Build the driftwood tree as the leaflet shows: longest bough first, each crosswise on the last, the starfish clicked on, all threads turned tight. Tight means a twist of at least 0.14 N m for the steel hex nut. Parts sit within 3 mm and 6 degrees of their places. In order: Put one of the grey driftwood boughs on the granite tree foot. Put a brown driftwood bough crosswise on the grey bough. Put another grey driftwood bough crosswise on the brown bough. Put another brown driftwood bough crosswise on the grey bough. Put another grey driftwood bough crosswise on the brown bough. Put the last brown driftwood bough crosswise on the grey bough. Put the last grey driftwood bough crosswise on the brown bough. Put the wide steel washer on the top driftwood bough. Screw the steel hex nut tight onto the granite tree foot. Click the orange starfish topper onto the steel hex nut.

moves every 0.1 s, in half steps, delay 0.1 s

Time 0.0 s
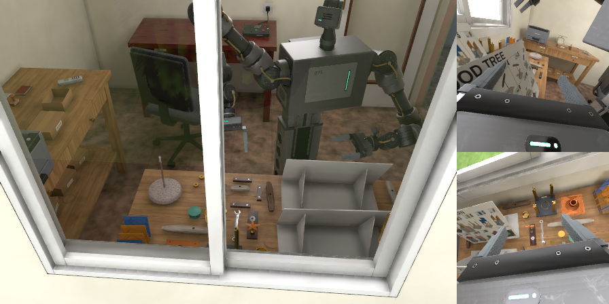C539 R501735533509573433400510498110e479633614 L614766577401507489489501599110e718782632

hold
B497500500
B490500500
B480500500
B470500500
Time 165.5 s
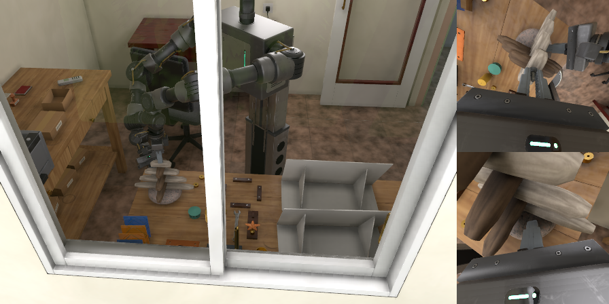C539 R418818584539570440417500445000e394730675 L426780574500600500501500600012e476678556

L498502498500588500500
L498502498500580500500e500504498
L498502498500578500500
L498502498500578500500e500506496
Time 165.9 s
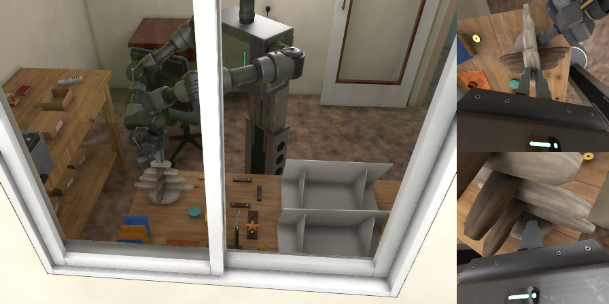C539 R418818584540570440417500445000e394730675 L426780574500600500548500588012e475678556

L500502498500580500500
L500502498500580500500e502504496
L500502498500574500500
L498502498500550500500
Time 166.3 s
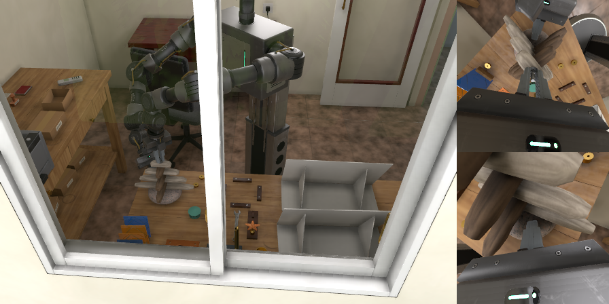C539 R418818584540570440417500445000e394730675 L426780574500600500588500547012e476678556

hold
L498502500
hold
hold
L498502500500502500513
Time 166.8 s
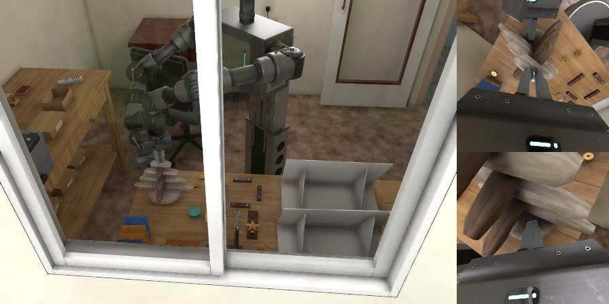C539 R418818584540570440417500445000e394730675 L426780574500600499592500538013e475677556

hold
hold
hold
hold
hold
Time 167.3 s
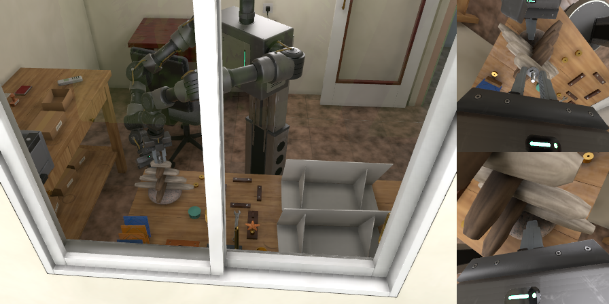C539 R418818584540570440417500445000e394730675 L426780574500600499593500538026e475677556

R495498508 L500486498
R488478521 L500460498
R470454535502502500510 L511442491500496502500
R450438549506508503509 L530440483499492508500
R434444553510516505527 L552462469499484512500
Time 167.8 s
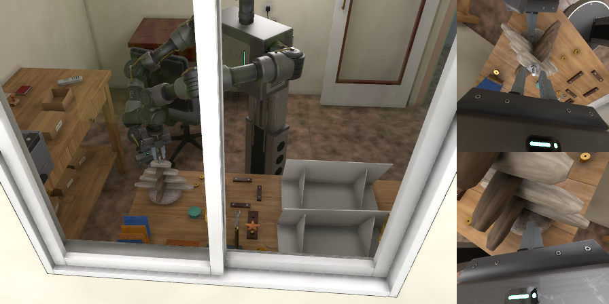C539 R414813589539571441416501446000e388724683 L427772573499600499592501539026e479670551

R426460550515524508500 L567494457500480518500
R417474545519530508538 L580520446500476520503
R408478546519532508500 L587530441497472524500
R413480545517528506528 L591530441497470524500
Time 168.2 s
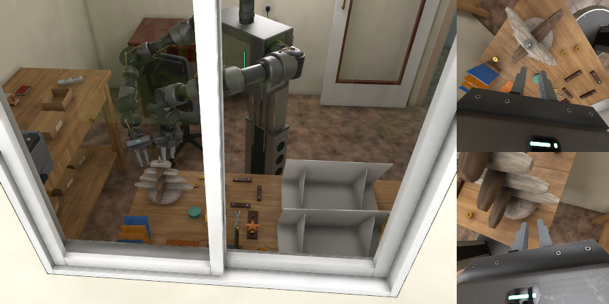C539 R401806598527577443409501459026e384718691 L439770566488599498586511550026e489669537

R429482541513522505500 L593530442497470524500
R455488527508514505500 L595530442497472524500
R483494512504506502500 L593530440497472526500
L595532438497472524500
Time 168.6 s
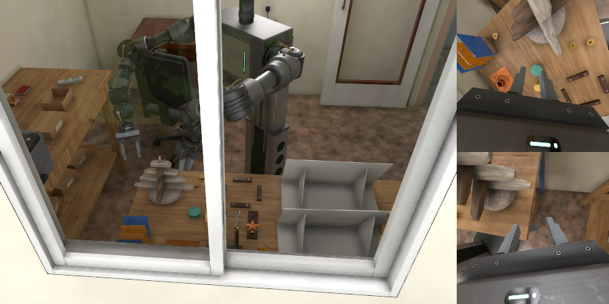C539 R386802606515583447403500474054e382712697 L459777553471595491569527567029e514677517

L595532438500472522500
L595530440502472514503e643556457
L599532442510470503500e643544465
L598532446517470496504
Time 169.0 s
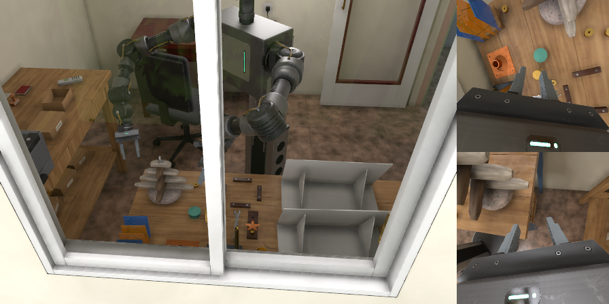C539 R386802606514584447403500474054e382712696 L478783540461591485550535579032e541687508

L598532446521472492500
L598532446521472492500
L601534445521472492500
L603534443519470492500e613514512
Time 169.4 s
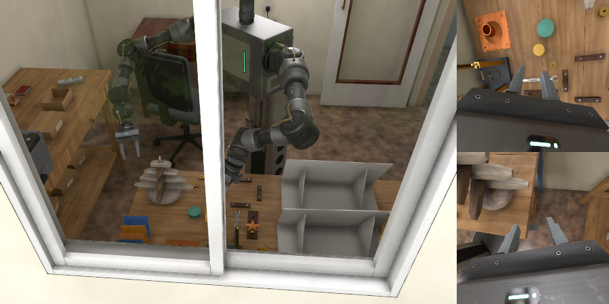C539 R386802606514584447403500474054e382712696 L497790529469594490535521592033e566689506

R500500500 L603532445519472492503
L600534447519472492500
L594536450519474492500
L575540458515478494500
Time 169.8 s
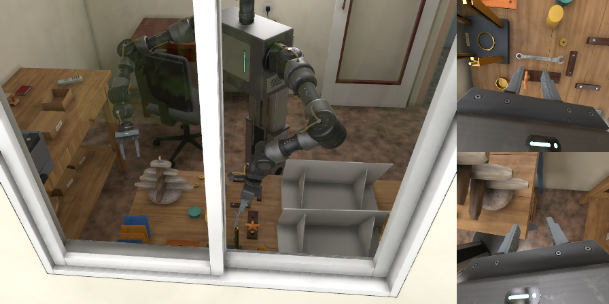C539 R386802606514584447403500474054e382712696 L517796518475597498517507598036e584691510

L549542473511486495500
L524534486504492498500
L509520495
hold
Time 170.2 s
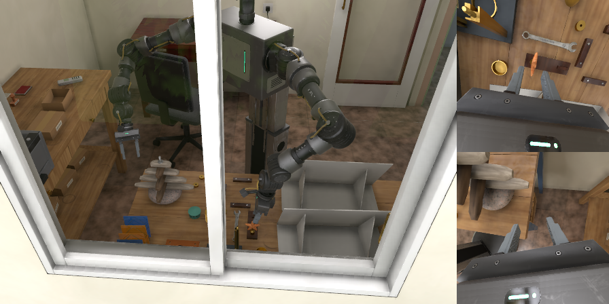C539 R386802606514584447403500474054e382712696 L526803513478597502508500600036e587693511

hold
L500498502
L500502502500500500497
L495518506
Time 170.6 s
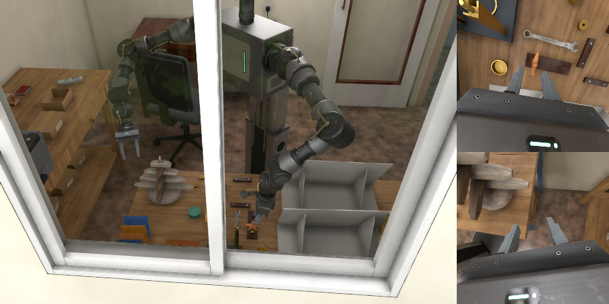C539 R386802606514584447403500474054e382712696 L526804513477597501508500600036e587693511

L493538509
L491548509
L490548503
L490542501500500500500
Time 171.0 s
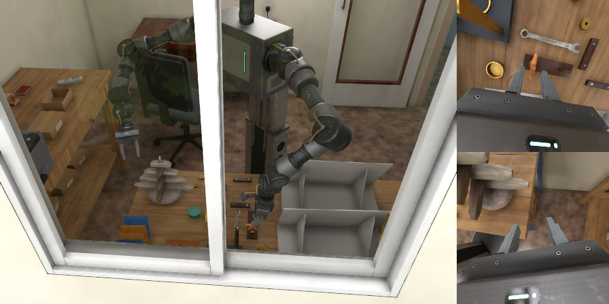C539 R386802606514584447403500474054e382712696 L525811515478597502508500600033e582698511

L492538501
L494524501
L498510500
hold
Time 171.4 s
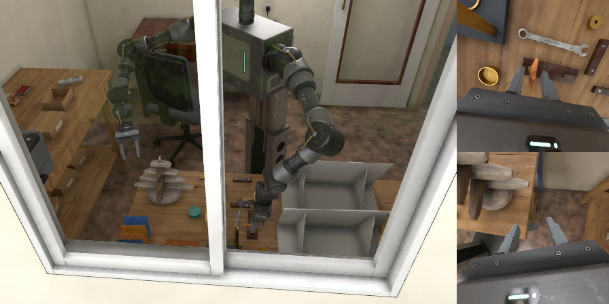C539 R386802606514584447403500474054e382712696 L523818515478597502508500600033e579702511

L502500502500500500467
hold
L500500500
hold
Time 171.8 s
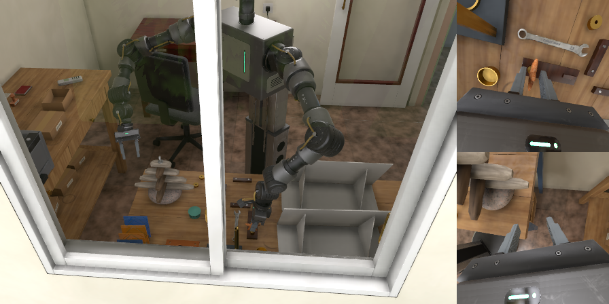C539 R386802606514584447403500474054e382712696 L523818515478597502508500600013e579702511

hold
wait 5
L502498502
hold
hold
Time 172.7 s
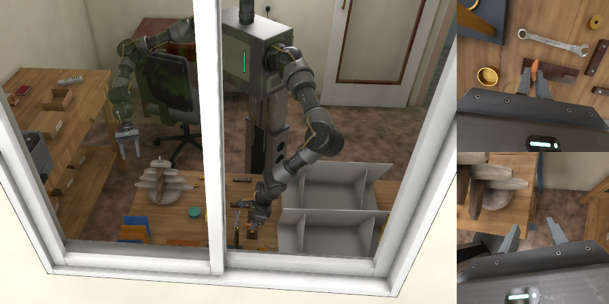C539 R386802606514584447403500474054e382712696 L524818515478597502508500600011e579702511

hold
L496474504e502480496
L489446509
L468422519498500504500
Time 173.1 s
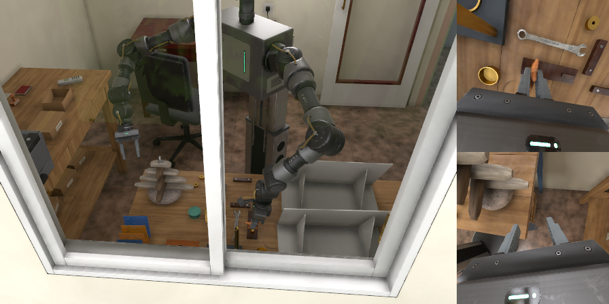C539 R386802606514584447403500474054e382712696 L523814515477597502508500600011e580701510

L448416531495500508500
L433412541493500509500
L427416544493500509500
L425418544495500508500e453470487
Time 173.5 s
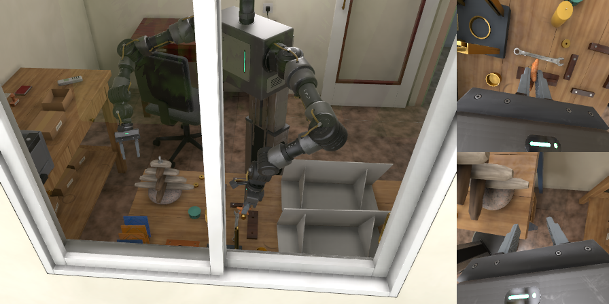C539 R386802606514584447403500474054e382712696 L511796523472596498507505600011e579692509

L423418544495500510500e443464486
L425420544495500510500e437464487
L425422546495500510500
L424424548493500507500
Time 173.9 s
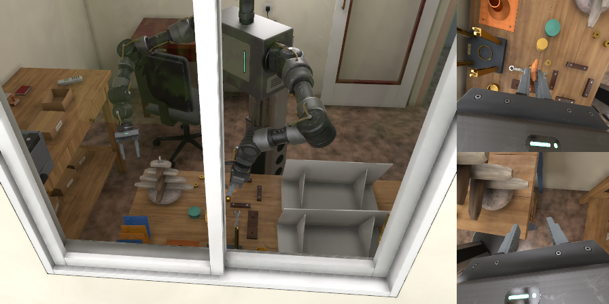C539 R386802606514584447403500474054e382712696 L496780532466594494507509599011e567686506

L420426548493500507500
L416432551493502507500
L414436553495500508500
L411442557495500508500e371452520
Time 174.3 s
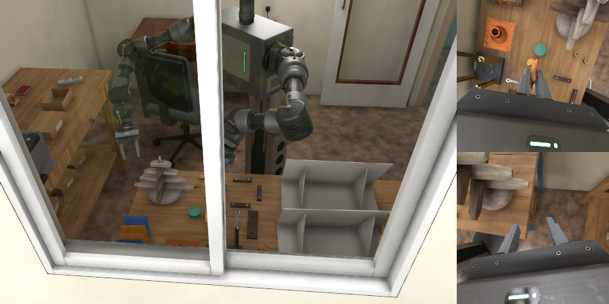C539 R386802606514584447403500474054e382712696 L480766542461591490507513599011e546678507

L409450557e372446532
L407460558502500498500
L409470562507500491500
L407478564510500485500
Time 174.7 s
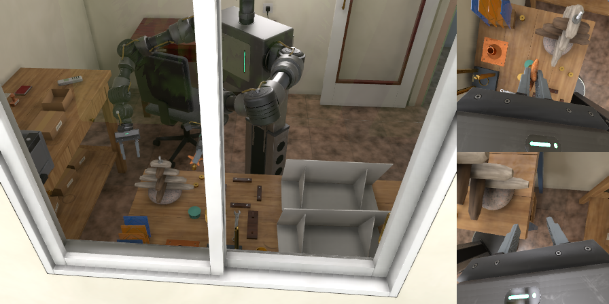C539 R386802606514584447403500474054e382712696 L462758554462592491506512599011e521668514

L406488566510500485500
L406496566509500487500
L406500566509502487500e404498570
L407502564509502489500e414500569
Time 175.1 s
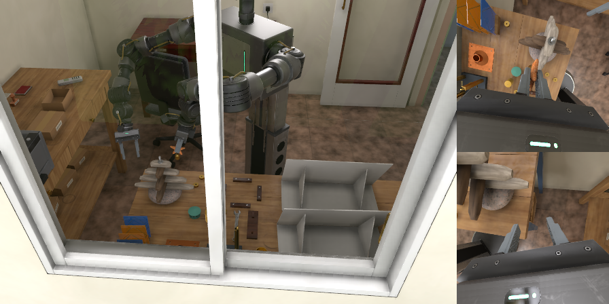C539 R386802606514584447403500474054e382712696 L443756567471596497508505600011e501666527

L411506561507500489500
L433518547507500493500
L459528530504500496500
L483522510
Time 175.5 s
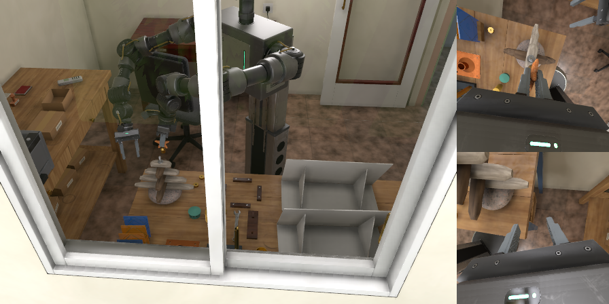C539 R386802606514584447403501474054e382712696 L429760577478597502508500600011e488669539

L498510502500500500500
hold
hold
hold
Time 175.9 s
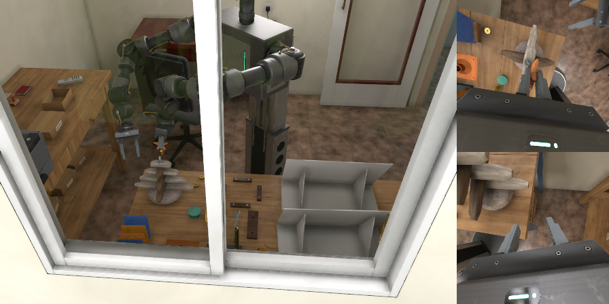C539 R386802606514584447403500474054e382712696 L429761577477597502508500600011e487670539

L498500498
L497500494
L495502491
L495502493
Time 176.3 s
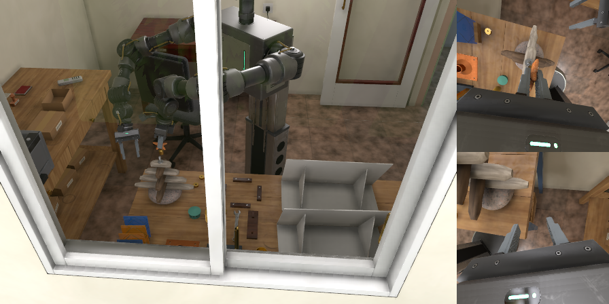C539 R386802606514584447403500474054e382712696 L428761576478597502508500600011e487670539

L493502493
L493502493
L493504493
L496506496
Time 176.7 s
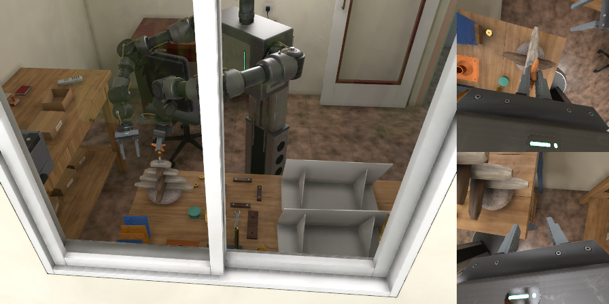C539 R386802606514584447403500474054e382712696 L426762575478597502508500600011e487671540

L498508498
L500510498
L500510500
L500510500
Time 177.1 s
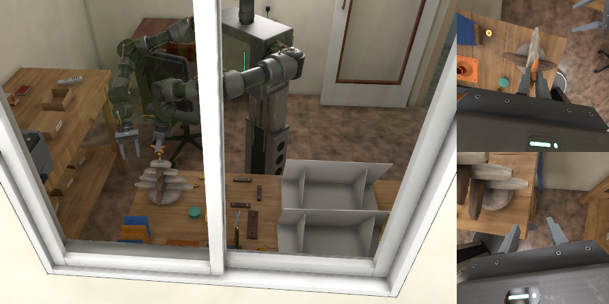C539 R386802606514584447403500474054e382712696 L426764574477597502508500600011e487672540

L500508500
hold
hold
hold
L502506500
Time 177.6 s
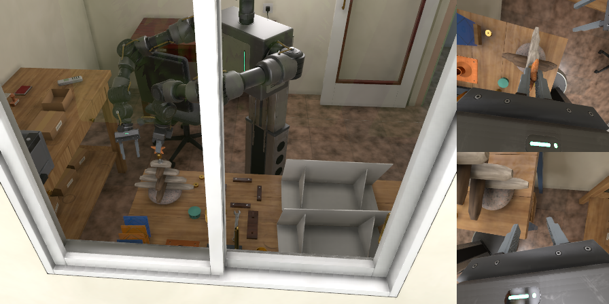C539 R386802606514584447403500474054e382712696 L426765574478597502508500600011e487673540

L500512500
L500514500
L500512500
L500518500
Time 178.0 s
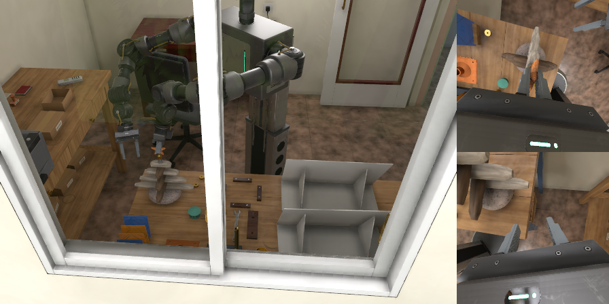C539 R386802606514584447403500474054e382712696 L426766575477597502508500600011e487674540

L500522500
hold
hold
L500514500
L500506500
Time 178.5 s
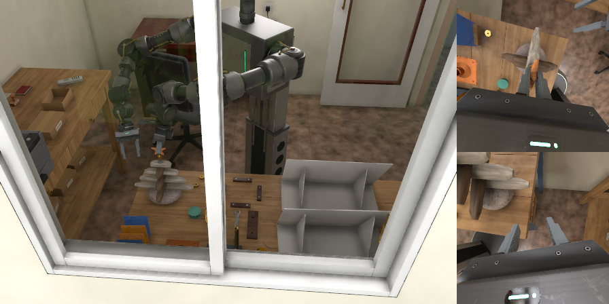C539 R386802606514584447403500474054e382712696 L426766575477597501508500600011e487675540

L500500500
L500496500
hold
hold
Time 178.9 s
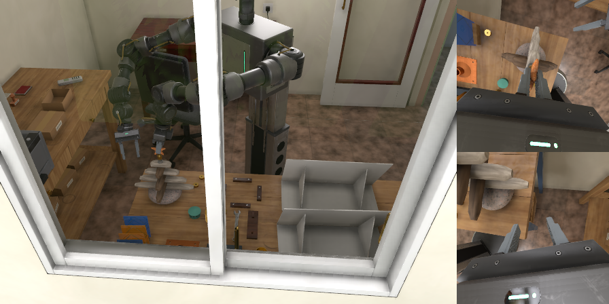C539 R386802606514584447403500474054e382712696 L426766574478597502508500600011e487674540

hold
hold
L500500500
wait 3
L500500500500500500525
hold
hold
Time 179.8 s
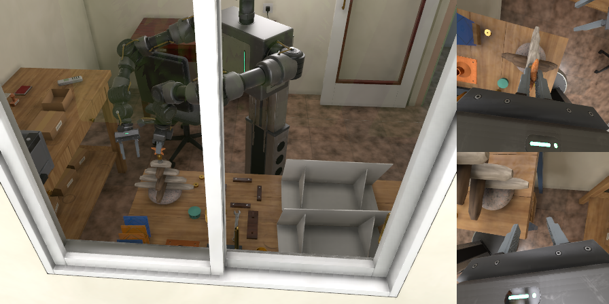C539 R386802606514584447403500474054e382712696 L426766574478597502508500600011e487674540

hold
L502500500
hold
L504490500
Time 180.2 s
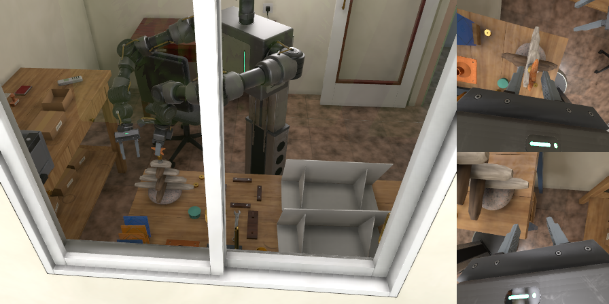C539 R386802606514584447403500474054e382712696 L426766574478597502508500600036e487674540

L508466499
L518440500500500500503
L534422504
L555420510500500500509
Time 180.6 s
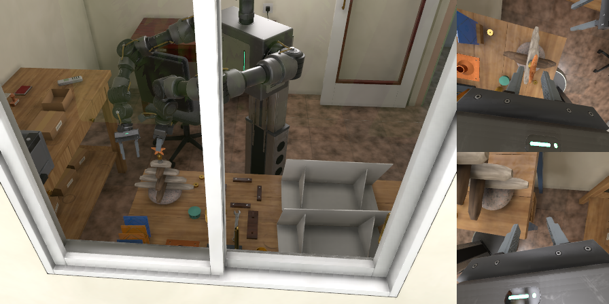C539 R386802606515584447403501474054e382712696 L428758574477597502508500600036e488670538

L577430516
L590446520500500498506
L596454523
L588460522
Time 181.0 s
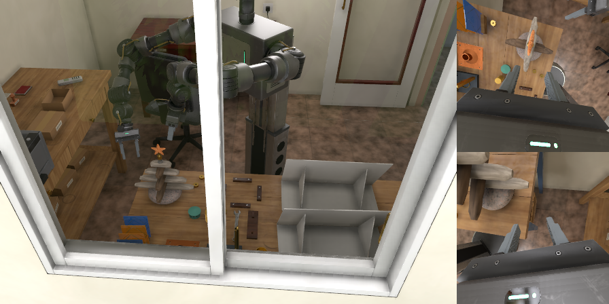C539 R386802606514584447403500474054e382712696 L446744578477597502508500600051e497658532

L570468518e527464489
L545480511
L524490505
L508498501500500498503
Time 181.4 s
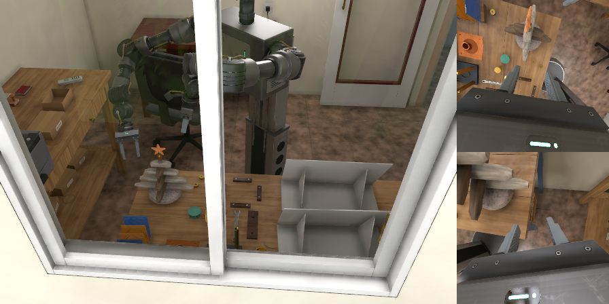C539 R386802606514584447403500474054e382712696 L456739581477597502508500600051e501653530

hold
L500502500500500500500
hold
hold
